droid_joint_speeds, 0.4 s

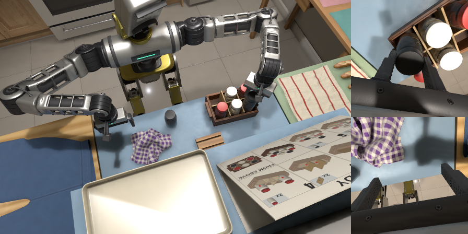R joints 118 55 -102 128 -70 89 -109, 327 -187 981, 0 0 -100, 0 -100 0, 110. L joints 101 84 -86 113 97 -102 -18, 353 392 969, 0 -1 -100, -75 -67 1, 46. Torso joints 349. Base. Camera 713 -22 1849, -38 7 -92, 28 96 -4

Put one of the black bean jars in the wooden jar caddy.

[0.00, 0.00, 0.00, 0.00, 0.00, 0.00, 0.00, 0.00, -0.05, 0.02, -0.03, 0.02, -0.03, 0.06, -0.01, 0.67, 0.000, 0.000, 0.000, 0.000]
